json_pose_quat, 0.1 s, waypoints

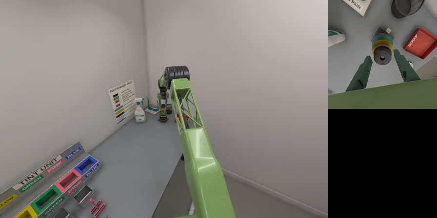R 1076 62 201, 0 0 -100, 23 -97 0, 58. Head -7 33. Camera 29 184 851, 83 -10 -55, -12 -99 0
{"arm": {"position": [1.076, 0.062, 0.201], "rotation": [0.000, -0.993, -0.116, -0.001], "gripper": 0.058}, "head": [-0.123, 0.583]}

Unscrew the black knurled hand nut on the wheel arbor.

{"arm": {"position": [1.076, 0.061, 0.194], "rotation": [0.001, -0.993, -0.119, 0.000]}, "head": [-0.112, 0.588]}
